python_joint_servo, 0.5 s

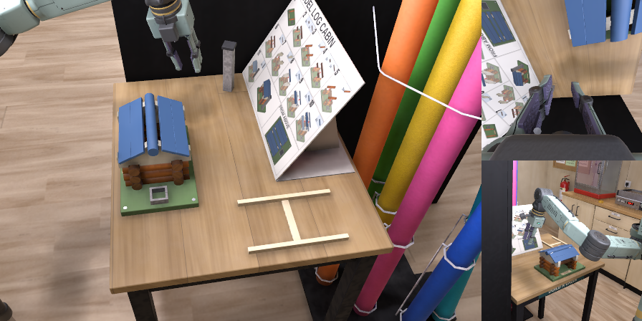R joints -85 102 71 95 -95 -95 99, 690 322 181, 25 10 -96, -91 36 -20, 34. Torso joints 620. Base. Camera 536 -541 773, 22 65 -73, 96 -29 3
arm.servo_j([-1.484, 1.773, 1.239, 1.655, -1.656, -1.652, 1.722])
arm.gripper.move(0.034)
torso.move(0.620)
base.move(0.000, 0.000, 0.000)

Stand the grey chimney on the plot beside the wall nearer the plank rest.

arm.servo_j([-1.144, 1.825, 1.383, 1.080, -1.517, -1.682, 2.136])
